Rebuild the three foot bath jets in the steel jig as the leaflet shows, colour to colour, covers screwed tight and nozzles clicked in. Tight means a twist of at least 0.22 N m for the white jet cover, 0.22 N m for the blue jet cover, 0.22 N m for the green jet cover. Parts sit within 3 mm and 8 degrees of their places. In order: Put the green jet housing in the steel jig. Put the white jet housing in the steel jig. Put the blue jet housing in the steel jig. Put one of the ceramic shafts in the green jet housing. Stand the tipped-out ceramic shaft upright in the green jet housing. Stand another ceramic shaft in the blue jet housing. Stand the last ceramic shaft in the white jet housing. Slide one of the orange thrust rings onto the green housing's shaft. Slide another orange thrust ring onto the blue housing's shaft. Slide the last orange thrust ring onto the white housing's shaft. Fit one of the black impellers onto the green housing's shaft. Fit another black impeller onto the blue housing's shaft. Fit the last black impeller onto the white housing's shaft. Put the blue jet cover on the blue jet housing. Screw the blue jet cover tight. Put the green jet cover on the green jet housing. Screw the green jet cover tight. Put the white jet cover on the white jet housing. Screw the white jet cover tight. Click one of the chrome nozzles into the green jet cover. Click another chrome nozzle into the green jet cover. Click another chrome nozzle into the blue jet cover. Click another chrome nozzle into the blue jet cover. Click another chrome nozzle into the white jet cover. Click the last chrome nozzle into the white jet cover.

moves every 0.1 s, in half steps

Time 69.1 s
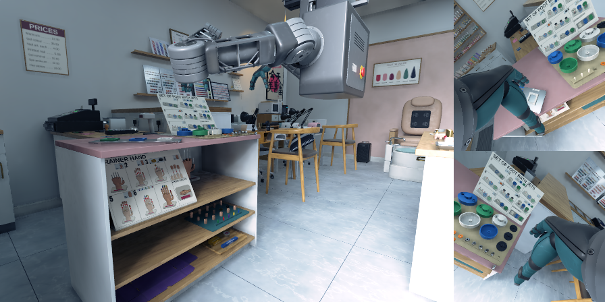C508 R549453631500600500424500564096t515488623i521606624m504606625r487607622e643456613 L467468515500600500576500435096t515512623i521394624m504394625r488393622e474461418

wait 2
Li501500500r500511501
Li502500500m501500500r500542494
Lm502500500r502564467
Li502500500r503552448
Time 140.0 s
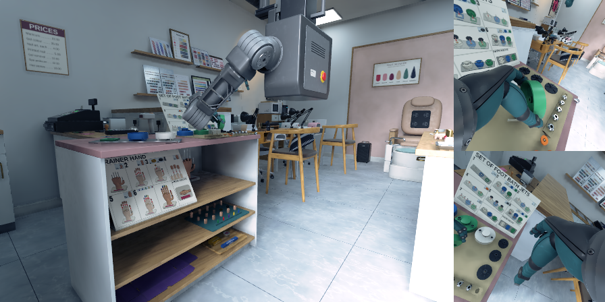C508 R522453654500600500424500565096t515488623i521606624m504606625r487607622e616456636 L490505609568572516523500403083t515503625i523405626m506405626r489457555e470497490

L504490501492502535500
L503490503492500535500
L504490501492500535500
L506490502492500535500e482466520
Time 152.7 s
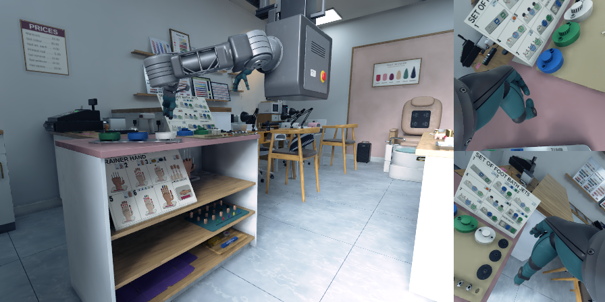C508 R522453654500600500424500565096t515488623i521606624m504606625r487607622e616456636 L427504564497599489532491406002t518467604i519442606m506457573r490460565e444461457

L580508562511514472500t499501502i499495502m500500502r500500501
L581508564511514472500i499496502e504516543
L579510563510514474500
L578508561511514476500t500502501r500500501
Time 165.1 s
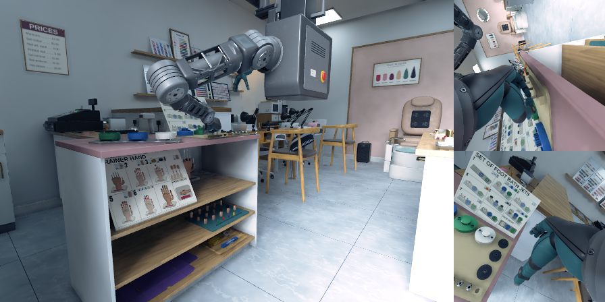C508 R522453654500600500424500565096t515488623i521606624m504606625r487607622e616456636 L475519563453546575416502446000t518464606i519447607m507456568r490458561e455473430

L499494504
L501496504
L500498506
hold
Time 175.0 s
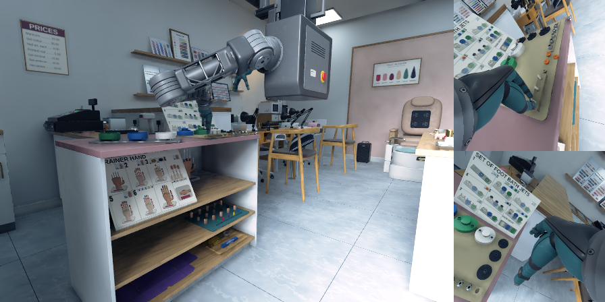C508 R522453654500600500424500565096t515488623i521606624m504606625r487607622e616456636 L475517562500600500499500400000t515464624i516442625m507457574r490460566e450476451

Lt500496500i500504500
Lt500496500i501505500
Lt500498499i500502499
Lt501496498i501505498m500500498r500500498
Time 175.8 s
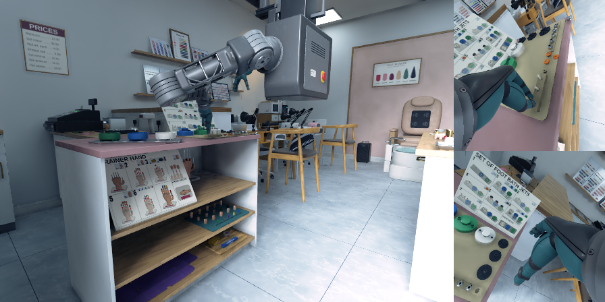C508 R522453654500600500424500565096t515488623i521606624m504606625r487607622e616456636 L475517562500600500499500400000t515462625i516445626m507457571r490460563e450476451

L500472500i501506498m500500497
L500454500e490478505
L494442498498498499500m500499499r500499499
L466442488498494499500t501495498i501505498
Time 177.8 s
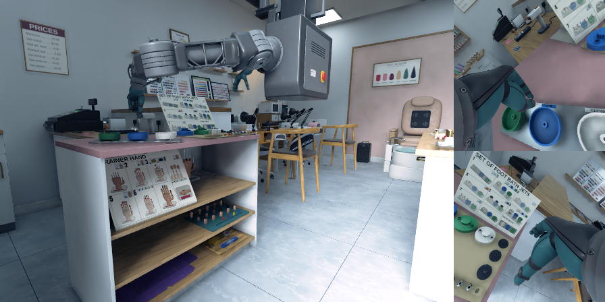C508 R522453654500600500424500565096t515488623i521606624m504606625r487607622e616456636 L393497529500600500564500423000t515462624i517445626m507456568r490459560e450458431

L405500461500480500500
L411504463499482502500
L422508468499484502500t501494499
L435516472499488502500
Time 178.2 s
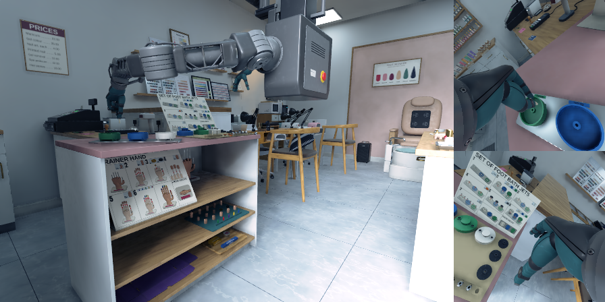C508 R522453654500600500424500565096t515488623i521606624m504606625r487607622e616456636 L375497522500600500573500431000t515462624i517445626m507456568r490459560e448459436

L446522478499492502500
L465530485
L483532493
L495528496
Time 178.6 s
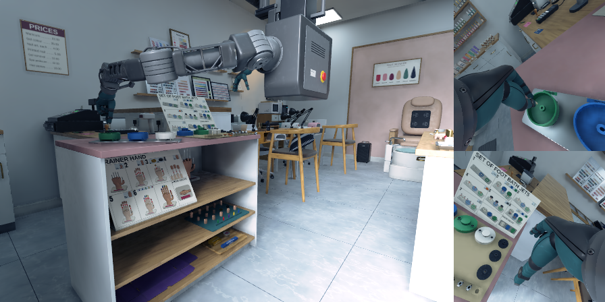C508 R522453654500600500424500565096t515488623i521606624m504606625r487607622e616456636 L365503518500600500576500435000t515462625i517445626m507456568r490459560e447460439

L498520499
L499510502
hold
hold
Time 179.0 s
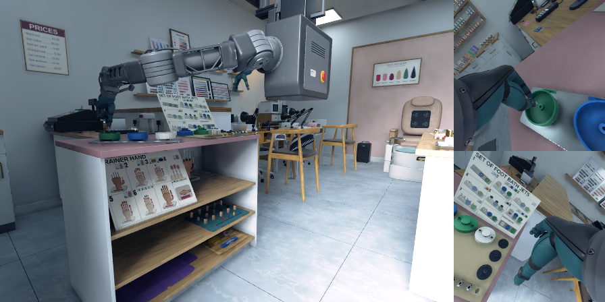C508 R522453654500600500424500565096t515488623i521606624m504606625r487607622e616456636 L365506518500600500576500435000t515462625i517445626m507456568r490459560e448461440

hold
hold
L505510497502500501500
L507518496504500501500
L506520495
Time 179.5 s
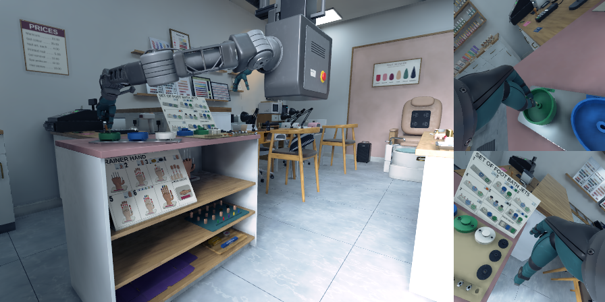C508 R522453654500600500424500564096t515488623i521606624m504606625r487607622e616456636 L366508518499600501576502435000t515462625i517445626m507456568r490459560e448462438

L501514498
L500508500
hold
hold
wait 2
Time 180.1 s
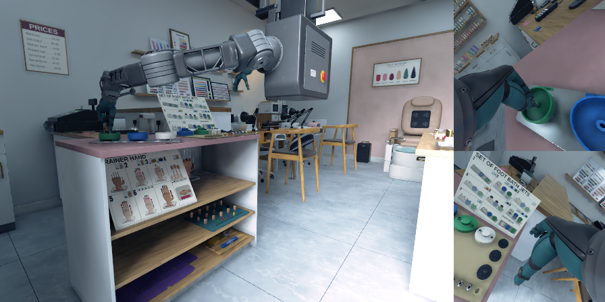C508 R522453654500600500424500565096t515488623i521606624m504606625r487607622e616456636 L366510517499600501576502435000t515462625i517445626m507456568r490459560e449463438

L498500499
L498502499
L498502499
hold
hold
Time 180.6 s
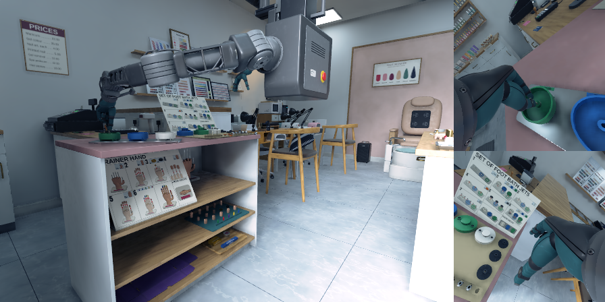C508 R522453654500600500424500565096t515488623i521606624m504606625r487607622e616456636 L365510517499600501576502435000t515462625i517445626m507456568r490459560e448463438

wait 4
L500502500
L498504499
L498504499
L498504501
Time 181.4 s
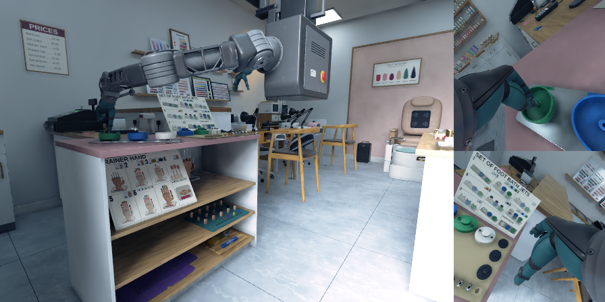C508 R522453654500600500424500565096t515488623i521606624m504606625r487607622e616456636 L365511517499600501576502435000t515462625i517445626m507456568r490459560e448463438

L499504502
L500504500
L502506501
L500508500
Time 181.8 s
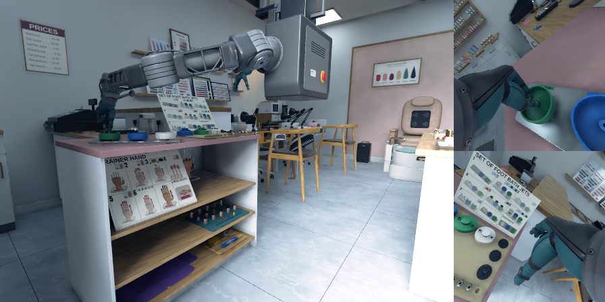C508 R522453654500600500424500565096t515488623i521606624m504606625r487607622e616456636 L365512517499600501576502435000t515462625i517445626m507456568r490459560e449463438

L500508500
L500508500
hold
hold
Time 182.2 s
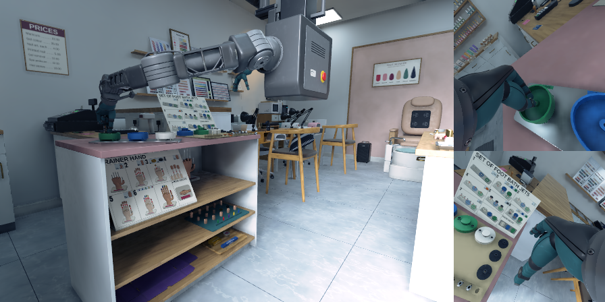C508 R522453654500600500424500565096t515488623i521606624m504606625r487607622e616456636 L365513517499600501576502435000t515462625i517445626m507456568r490459560e449464438

hold
Lt501497499i500502499
Lt499500500i500501500
Lt500502500i500498500
Lt500504500i500496500
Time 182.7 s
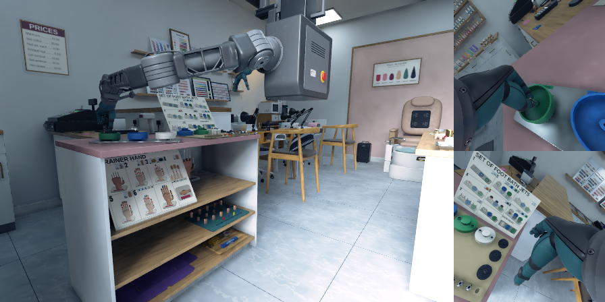C508 R522453654500600500424500565096t515488623i521606624m504606625r487607622e616456636 L365513517499600501576502435000t515463625i516444626m507456568r490459560e449464438

Lt500511499i499489499m500500502r500500502
Lr500501504
Lt500507500i499493500m500500502r500501505
Lm500500502
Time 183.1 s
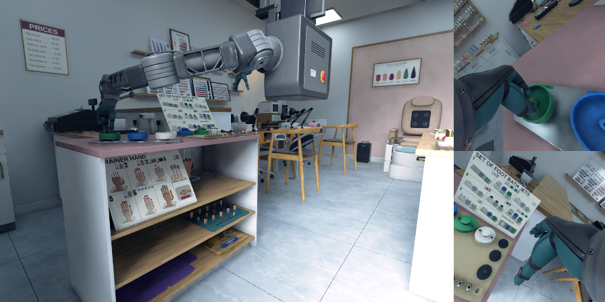C508 R522453654500600500424500565096t515488623i521606624m504606625r487607622e616456636 L365513517499600501576502435013t515472624i516434625m507456570r490460563e449464438

L500492500m500500502r500500502e499490498
L500480500m500500502r500500501
L505464504m500500502r500500501
L519454508
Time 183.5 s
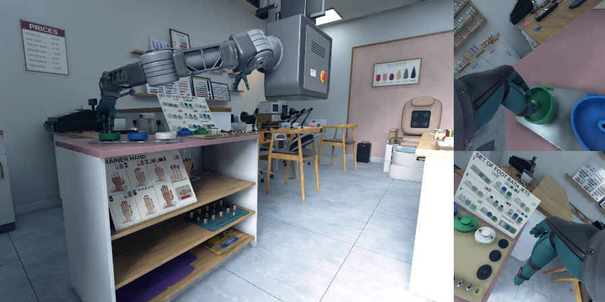C508 R522453654500600500424500564096t515488623i521606624m504606625r487607622e616456636 L366509518499600501576502435014t515473625i515433625m507456572r490460566e448462438

L539454516m500500502
L565466528500502500500
L583480537
L594490543
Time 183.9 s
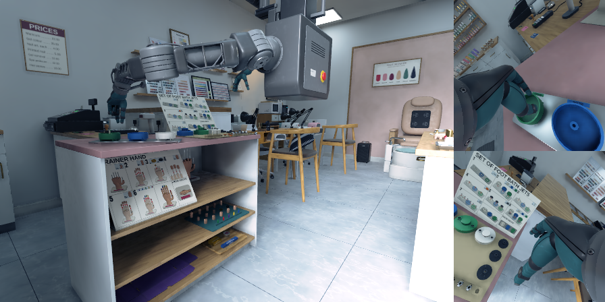C508 R522453654500600500424500564096t515488623i521606624m504606625r487607622e616456636 L379502523498600501575502434014t515473625i515433625m507456574r490460566e450459433

L597496544500502500500
L597498544
L597500544499502498500e501500498
L597502544499504498500e498502508
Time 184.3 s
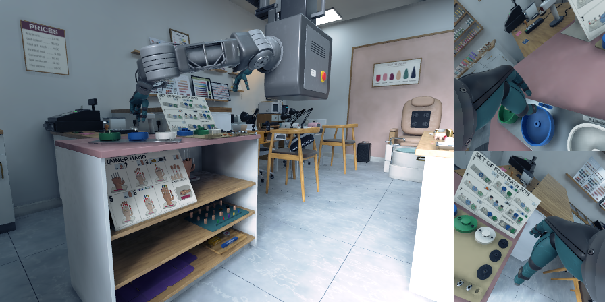C508 R522453654500600500424500565096t515488623i521606624m504606625r487607622e616456636 L400501533499600501575502434014t515473625i515433625m507456574r490460566e450460431

L597500546e497506511
L599500545
L599500545499504498500
L597502544
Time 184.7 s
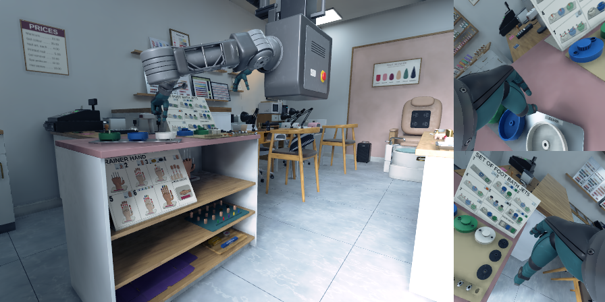C508 R522453654500600500424500565096t515488623i521606624m504606625r487607622e616456636 L422501542499600501573501432014t515473625i515433625m507456574r490460566e450462434

L597502546500504500500
L597500544
L599500545
L599502545499502498500e492520562
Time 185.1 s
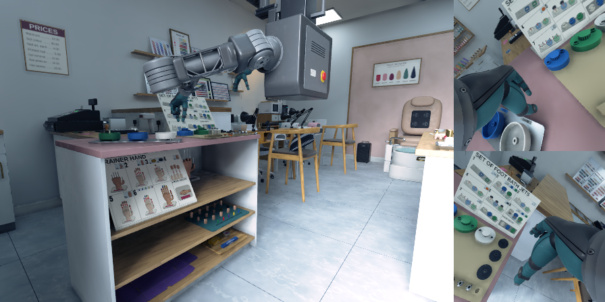C508 R522453654500600500424500565096t515488623i521606624m504606625r487607622e616456636 L443502552499600501572501431014t515473625i515433625m507456574r490460566e448467445

L597502544499504498500
L596502543
L594506543500502500500
L587510539
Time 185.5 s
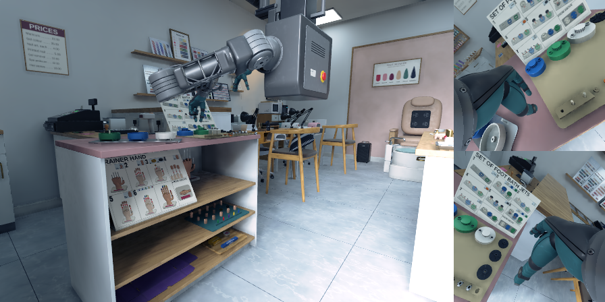C508 R522453654500600500424500565096t515488623i521606624m504606625r487607622e616456636 L464502561500600500571500429014t515473625i515433625m507456574r490460566e448473460

L574514533
L561520527
L546526520498502499500e510516536
L529532513e507510519
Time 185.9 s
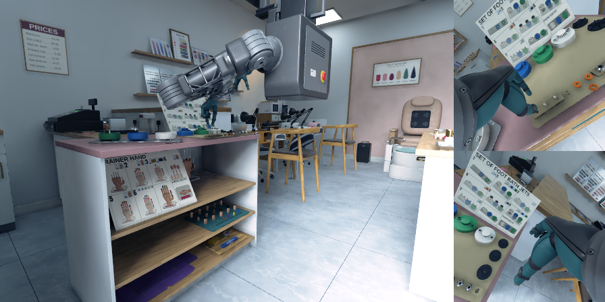C508 R522453654500600500424500565096t515488623i521606624m504606625r487607622e616456636 L478507567500600500570500429014t515473625i515433625m507456574r490460566e451478472

L513530506
L504524501
L500516500
hold
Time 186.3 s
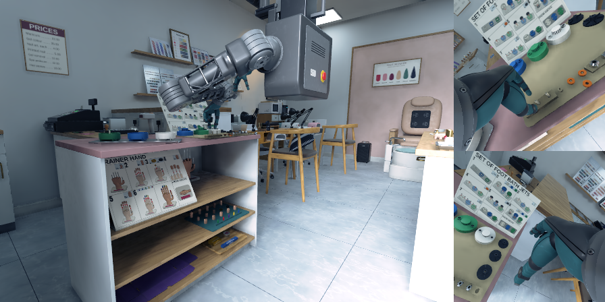C508 R522453654500600500424500564096t515488623i521606624m504606625r487607622e616456636 L480512568500600499570500429014t515473625i515433625m507456574r490460566e452479472

hold
hold
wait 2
L499506502
L496514505
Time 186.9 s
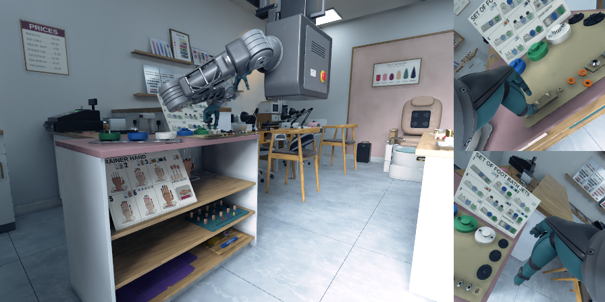C508 R522453654500600500424500565096t515488623i521606624m504606625r487607622e616456636 L480513568500600500570500429014t515473625i515433625m507456574r490460566e452480472

L498520506
L499522502
L500520500
L498514499
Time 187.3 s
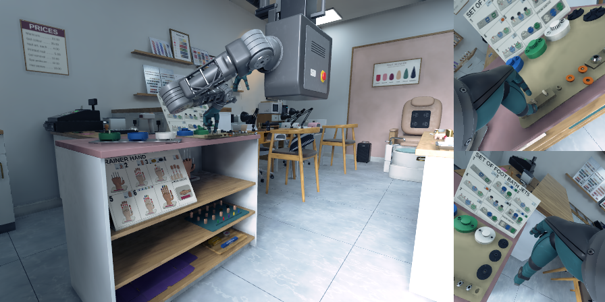C508 R522453654500600500424500565096t515488623i521606624m504606625r487607622e616456636 L480517568500600499570500429014t515473625i515433625m507456574r490460566e453481472

hold
hold
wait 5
Lt500494500i500505500
L502502501
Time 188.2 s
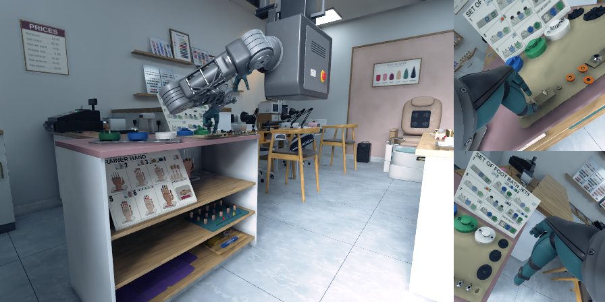C508 R522453654500600500424500565096t515488623i521606624m504606625r487607622e616456636 L479518569500600500570500429010t515471625i515435626m507456574r490460566e453481471

Lt500494500i500505500
Lt500495500i500505500
Lt500495500i501505500
Lt500495500i501505500
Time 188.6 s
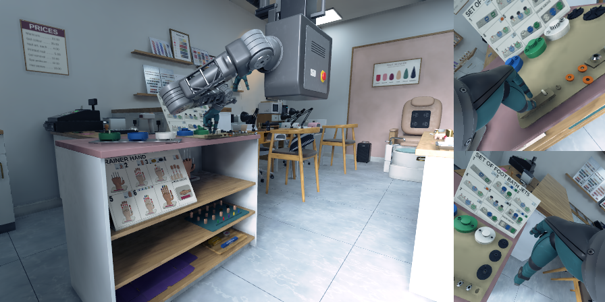C508 R522453654500600500424500565096t515488623i521606624m504606625r487607622e616456636 L480518569500600500570500429001t515464625i516441626m507456574r490460566e453482472

Lt500495500i501506500
Lt500495500i500505500
Lt500499500
Lt500495498i500505498r500500499
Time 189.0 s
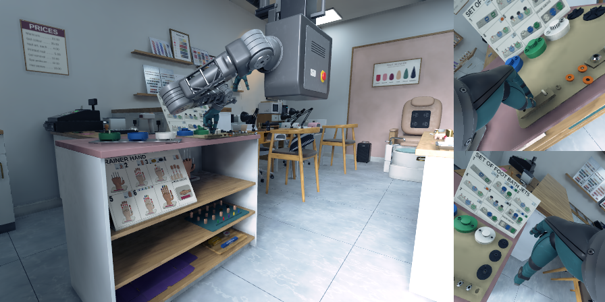C508 R522453654500600500424500565096t515488623i521606624m504606625r487607622e616456636 L480518569500600500570500429000t515462625i516444626m507456574r490460566e453482472

L500500500t500494497m500501497r500500497
Lt500490497i501507498m500500497
Lt501491498m500500497r500500497
Lt501493498i501507498m500500497r500500497
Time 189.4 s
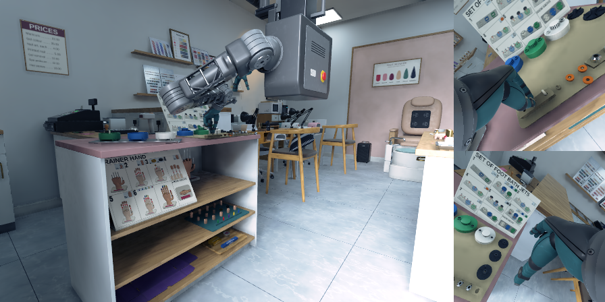C508 R522453654500600500424500565096t515488623i521606624m504606625r487607622e616456636 L480518569500600500570500429000t514461625i516444626m507456571r490460562e453482472

Lr500499498
Lt501493498
hold
hold
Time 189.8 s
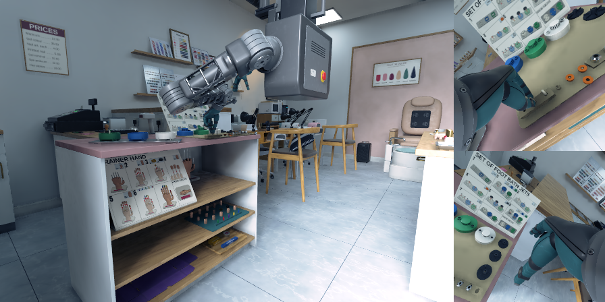C508 R522453654500600500424500565096t515488623i521606624m504606625r487607622e616456636 L480518569500600500570500429000t514461625i516445626m507456569r490459561e453482472

hold
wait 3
L500486500
L500470500
L500452500
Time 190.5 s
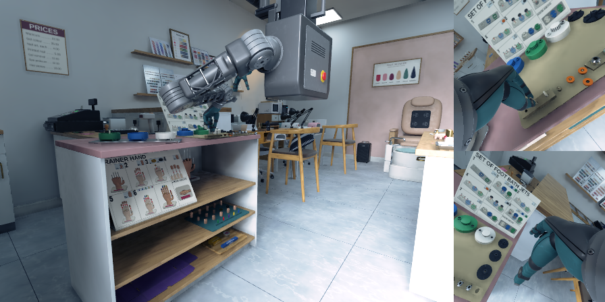C508 R522453654500600500424500565096t515488623i521606624m504606625r487607622e616456636 L480515569500600500570500428000t514461625i516445626m507456569r490459561e452481472

L494442498
L469442484e480468482
L441448466e477462451
L420464453e480466427
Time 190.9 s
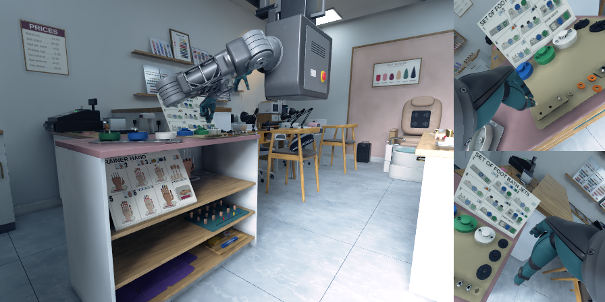C508 R522453654500600500424500565096t515488623i521606624m504606625r487607622e616456636 L473503565500600500570500429000t514461625i516445626m507456569r490459561e449475468

L411478448e487470412
L407488447e494470410
L407492447
L406494445
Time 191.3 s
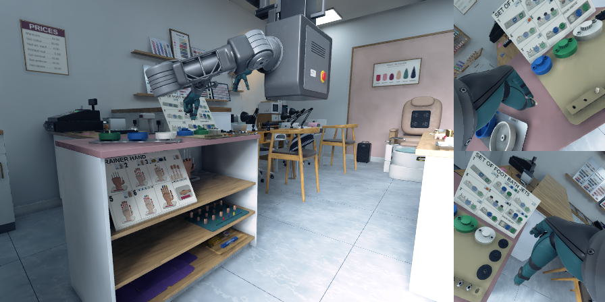C508 R522453654500600500424500565096t515488623i521606624m504606625r487607622e616456636 L453499554500600499570500428000t514461625i516445626m507456569r490459561e447468449

L406494445
L408494445t502493498
L407494447
L405494446
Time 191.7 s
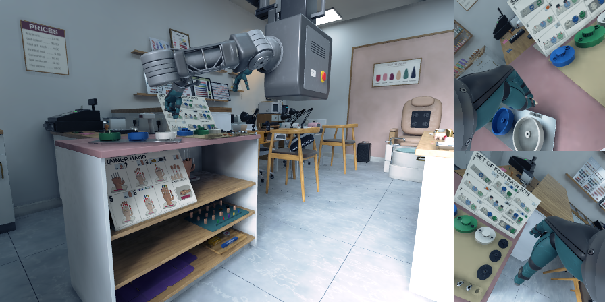C508 R522453654500600500424500565096t515488623i521606624m504606625r487607622e616456636 L433498542500600499570500428000t515461625i516445626m507456569r490459561e450462434

L406496445
L408496445
L411498448i501507498m500500499r500500499e510472466
L416502452502500501500e510480474
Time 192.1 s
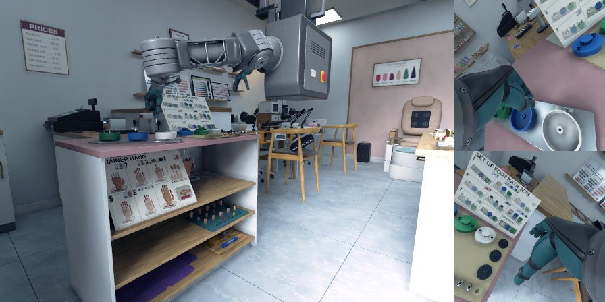C508 R522453654500600500424500565096t515488623i521606624m504606625r487607622e616456636 L413497530500600499570499428000t515461625i516445626m507456569r490459561e452456425

L423506456e507488483
L436516462e505496489
L449522470
L466530479
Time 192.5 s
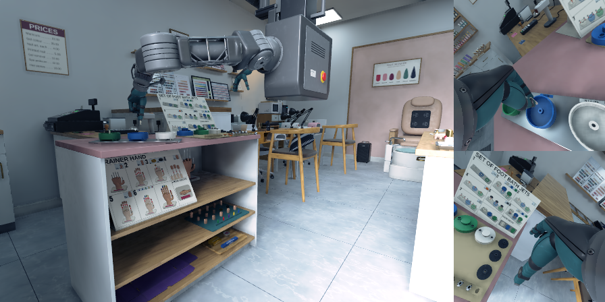C508 R522453654500600500424500565096t515488623i521606624m504606625r487607622e616456636 L398500522500600500570500428000t515461625i516445626m507456568r490459560e454455423

L483534488
L495528496
L500520500
L500510500
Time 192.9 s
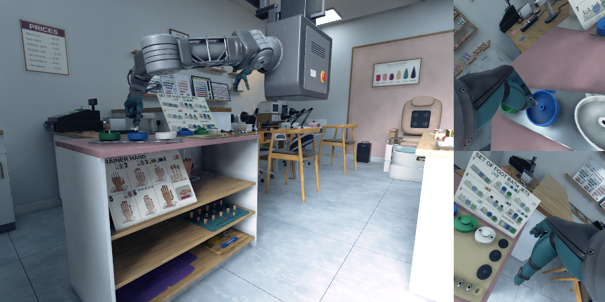C508 R522453654500600500424500565096t515488623i521606624m504606625r487607622e616456636 L396506521500600500570500428000t515461625i516445626m507456568r490459560e454457422

hold
L500500500
hold
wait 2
L502504499502500501500
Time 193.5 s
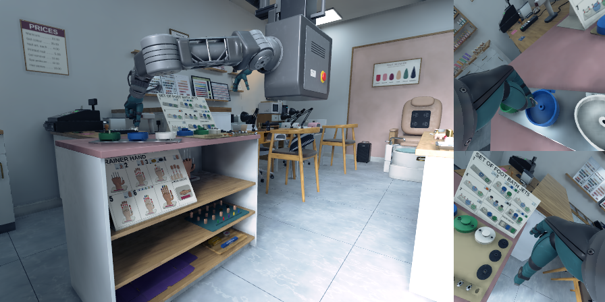C508 R522453654500600500424500565096t515488623i521606624m504606625r487607622e616456636 L396506521500600500570500428000t515461625i516445626m507456568r490459560e454457422

L506510495506500502500
L508514494508500502500
L507516496506500502500
L503514497504500501500
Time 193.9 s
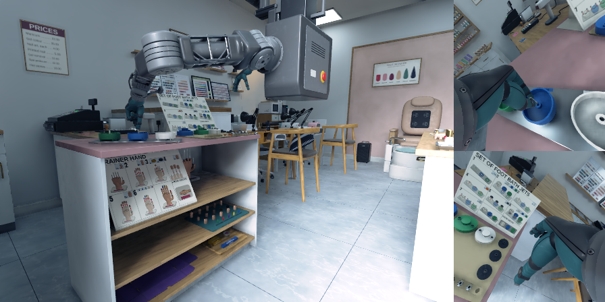C508 R522453654500600500424500564096t515488623i521606624m504606625r487607622e616456636 L397509520499600504570504429000t515461625i516445626m507456568r490459560e456456419

L500510500
hold
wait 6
L498502499
L498504499
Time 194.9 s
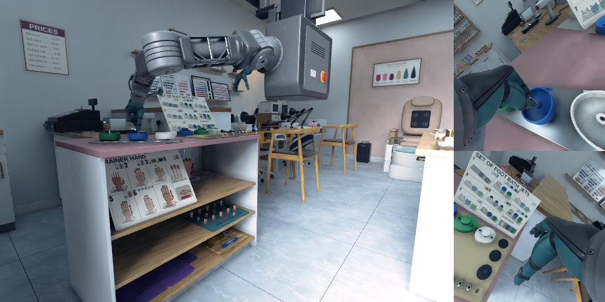C508 R522453654500600500424500565096t515488623i521606624m504606625r487607622e616456636 L397510520498600505570505429000t515461625i516445626m507456568r490459560e456456419

L498506499
hold
L498504499
L498504499
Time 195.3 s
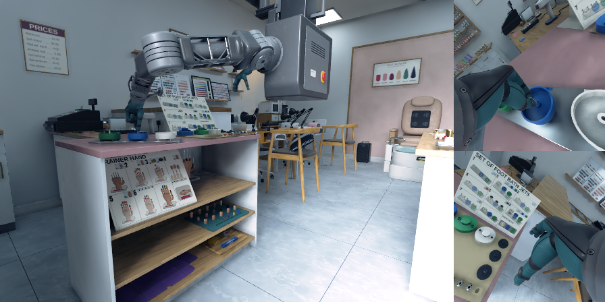C508 R522453654500600500424500565096t515488623i521606624m504606625r487607622e616456636 L397511520498600505570505429000t515461625i516445626m507456568r490459560e456457419

L500504500
L500506500
L500506500
L500508500
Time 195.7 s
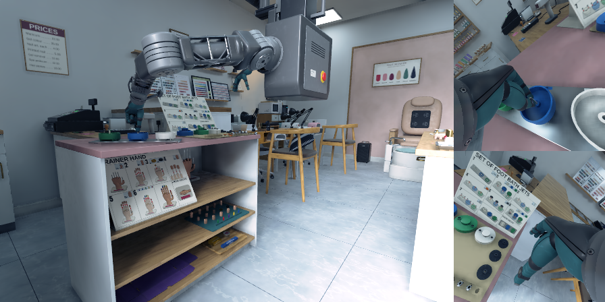C508 R522453654500600500424500565096t515488623i521606624m504606625r487607622e616456636 L397512520498600505570505429000t515461625i516445626m507456568r490459560e456457420

L500508500
L500508500
hold
hold
